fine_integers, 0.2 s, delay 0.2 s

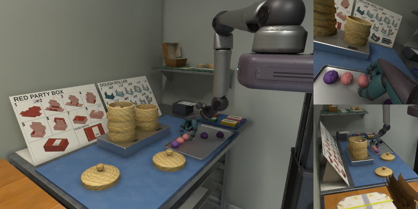R 375 -269 37, 22 24 -94, 84 -54 6, 29, tips 15 16 124, 15 77 125, 6 43 74, -9 40 66, -22 40 59. Base. Camera 145 738 471, 35 -90 -26, -93 -36 1
37509,-26890,3668,-26194,-14529,-4818,2867,1525,1649,12449,1520,7702,12540,624,4330,7385,-948,3980,6560,-2173,3953,5915,0,0,0

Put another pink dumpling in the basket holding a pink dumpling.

37499,-26815,3340,-26209,-14520,-4785,2673,1527,1897,12449,1521,7455,12539,626,4331,7368,-954,3985,6513,-2163,3953,5924,0,-3,0
